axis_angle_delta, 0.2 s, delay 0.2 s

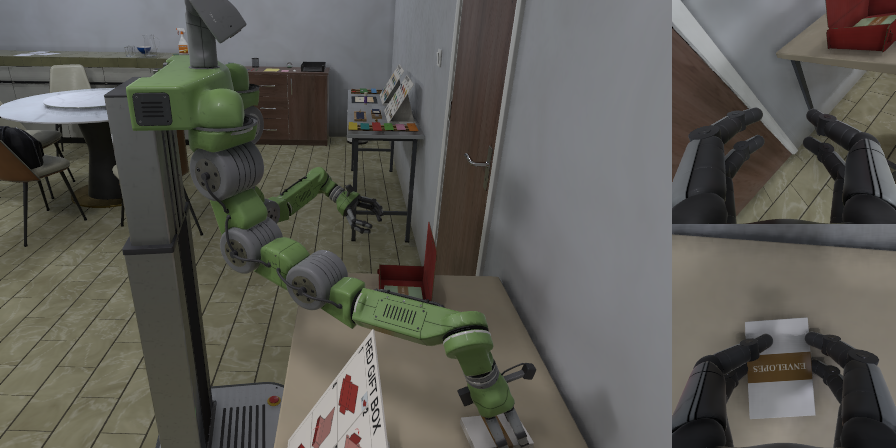R 593 -545 23, 42 -2 -91, -5 -100 0, 34, tips 19 -19 142, 18 31 146, -18 38 146, -18 -49 146. L 515 332 66, 70 -58 -42, -71 -58 -40, 48, tips 18 32 147, 18 -32 146, -18 -31 147, -18 32 146. Base. Camera 171 -1186 773, 13 90 -42, 99 -13 1

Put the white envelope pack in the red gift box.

right position: 0.0 0.0 0.7; gripper: 1.9; thumb: 0.0 -0.6 0.2; index: 0.0 -1.2 -0.4; middle: 0.0 -1.6 -0.2; ring: 0.0 3.0 -0.4
left position: 0.0 0.0 0.0; rotation: -0.99 0.10 0.01 0.1; thumb: 0.0 0.0 0.0; index: 0.0 0.0 0.0; middle: 0.0 0.0 0.0; ring: 0.0 0.0 0.0
base: 0.0 0.0 0.0
